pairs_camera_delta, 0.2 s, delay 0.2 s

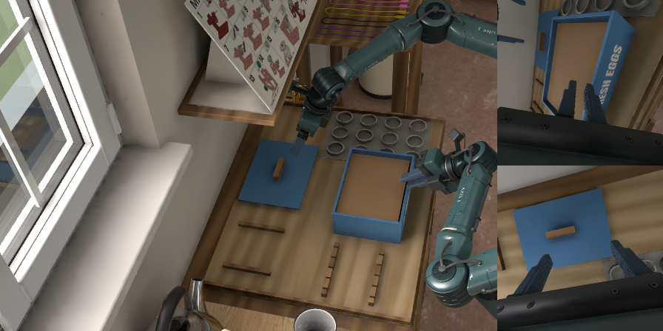R 132 -76 1860, -26 57 78, 28 -73 63, 92. L 384 36 1731, -60 24 76, 71 60 36, 14. Base. Camera 1428, -11 -68 -72

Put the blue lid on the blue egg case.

R: position x=-44 y=+44 z=+12 rotation rx=+0.4 ry=-1.1 rz=+1.0 | L: position x=+14 y=-22 z=-31 rotation rx=-0.4 ry=+0.7 rz=-0.7
